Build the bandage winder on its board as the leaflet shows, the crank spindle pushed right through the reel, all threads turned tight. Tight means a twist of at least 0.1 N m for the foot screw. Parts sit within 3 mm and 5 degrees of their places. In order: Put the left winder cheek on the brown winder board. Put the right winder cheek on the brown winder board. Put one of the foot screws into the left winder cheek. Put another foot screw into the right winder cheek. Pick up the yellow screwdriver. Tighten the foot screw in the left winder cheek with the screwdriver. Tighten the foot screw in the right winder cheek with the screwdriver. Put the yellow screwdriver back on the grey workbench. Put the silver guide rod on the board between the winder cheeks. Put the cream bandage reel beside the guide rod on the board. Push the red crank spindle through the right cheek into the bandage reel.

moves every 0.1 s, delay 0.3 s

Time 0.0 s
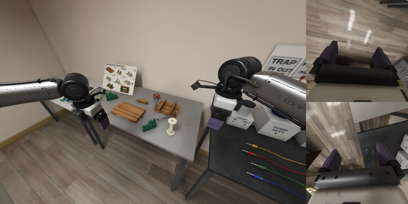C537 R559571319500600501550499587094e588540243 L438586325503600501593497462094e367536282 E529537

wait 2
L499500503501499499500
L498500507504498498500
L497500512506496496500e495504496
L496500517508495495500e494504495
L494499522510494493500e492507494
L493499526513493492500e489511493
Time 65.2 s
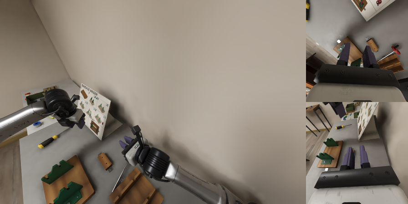C537 R467605313422525557559500581017e573616251 L399608337487598515599511512036e351580271 E529537

L464518510502462500500
L464518509502462501500
L465519509502462503500
L465519509502462503500
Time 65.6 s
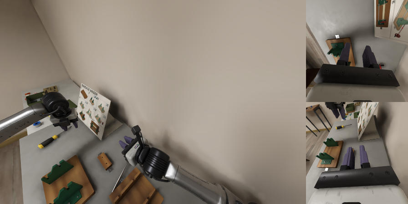C537 R467605313422525557559500581017e573616251 L386614340483598508582510557036e350581269 E529537

L465518509503463503500e503503503
L464518509504463504500
L465518510505463505500
L465518510504463506500
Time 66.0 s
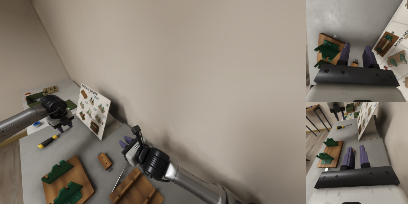C537 R467605313422525557559500581017e573616251 L369623345477597498533509594036e350581269 E529537

L465518510505463507500
L464518509506463508500
L464518508506463508500
L465518509506464508500
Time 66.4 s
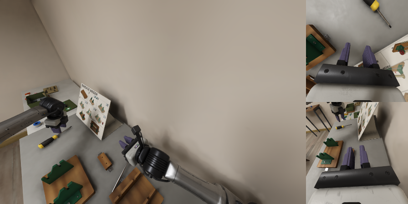C537 R467605313422525557559500581017e573616251 L356630348473596491485505599036e352581272 E529537

L467517509506466508500
L469516509505468508500
L474514507505473507500
L480511506504478506500
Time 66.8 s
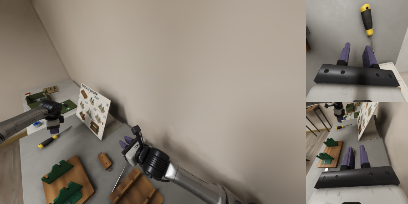C537 R467605313422525557559500581017e573616251 L341638352469594484437493578036e355579278 E529537

L486507504503484505500
L490505503502490503500
L495503502501495502500
hold
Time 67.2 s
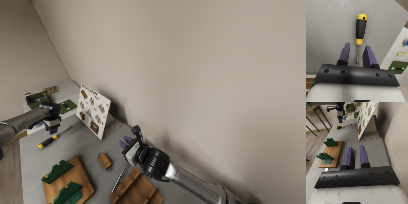C537 R467605313422525557559500581017e573616251 L330643355467592477414481546036e363580288 E529537

L500500500
hold
hold
hold
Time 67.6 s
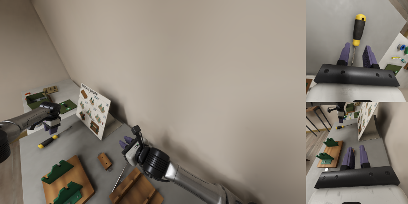C537 R467605313422525557559500581017e573616251 L328644355467591476412479542036e364581290 E529537

L497513501499500498500e508502508
L494526501499500497500e515508515
L492531502499501498500
L493530501499501498500
L494527500
L495522499500500500464
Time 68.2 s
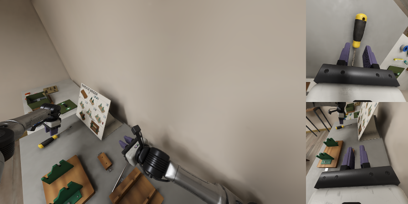C537 R467605313422525557559500581017e573615251 L327651355469592475411482543036e369584295 E529537

L496513499
hold
hold
hold
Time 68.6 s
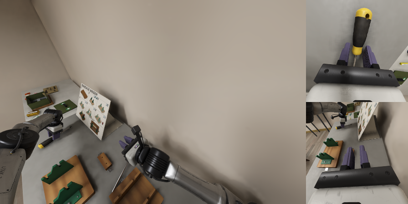C537 R467605313422525557559500581017e573616251 L324662355470592475412483543036e375592299 E529537

L500500500
hold
hold
L500488500
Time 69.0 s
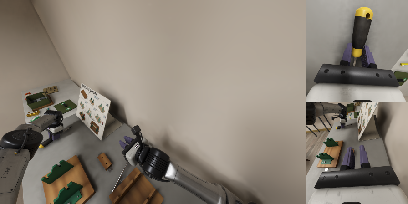C537 R467605313422525557559500581017e573616251 L324662355470592475412483543027e375592299 E529537

L500476500
L499464500
L499457501
L500451500
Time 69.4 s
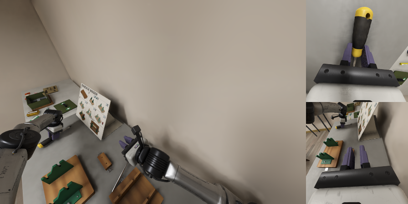C537 R467605314422525558560500580017e572615250 L324657358469592475412483545027e372588300 E529537

L501448500
L500449500
L500451500
L500461500
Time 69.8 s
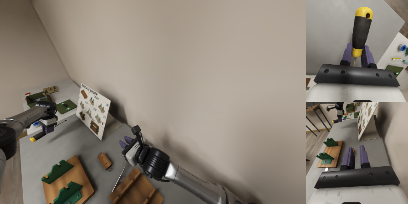C537 R467605313422525557559500581017e573616251 L324640355470592475412483544027e367581293 E529537

L500473500
L500487499
hold
L500500500
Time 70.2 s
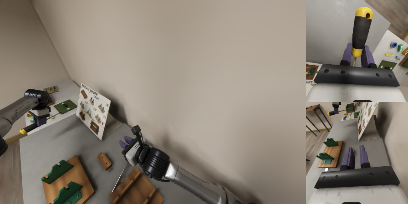C537 R467605313422525557559500581017e573616251 L324622355470592475412483543027e364575289 E529537

hold
hold
B499500505
B498501513
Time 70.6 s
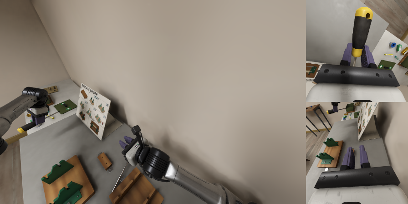C537 R467605313422525557559500581017e573616251 L324620355470592475412483543027e364575289 E529537

B497501523
B497501533
B496501543
B495501551
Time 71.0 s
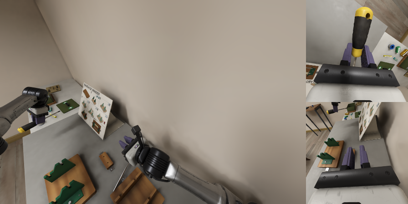C537 R466605313421525556558500581017e573616251 L323620354470592474411483543027e363575289 E529537

B493502558
B493503565
B492504571
B492504576
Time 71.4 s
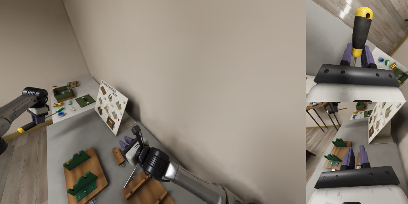C537 R462607315421525556558500582017e570617252 L318622356470592474411483543027e361576293 E529537

B491505580
B492505582
B492506584
B492507585
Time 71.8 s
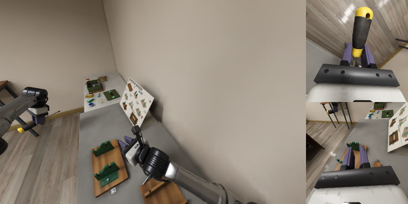C536 R457604314419525553554500584017e566614256 L312618348471592473409483539027e355573284 E529537

B492507584
B493507581
B494507578
B495507574
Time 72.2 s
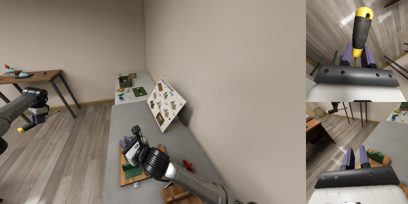C537 R463605315420525555557500582017e573615252 L319619353470592474410483541027e364574292 E529537

B496507569
B497506562
B497505555
B498504547
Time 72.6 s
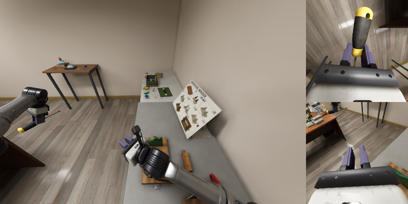C538 R460602310420525554556500583017e570612248 L316617348471592474410483541027e360572286 E529537

B498504539
B499503529
B499502519
B500501509
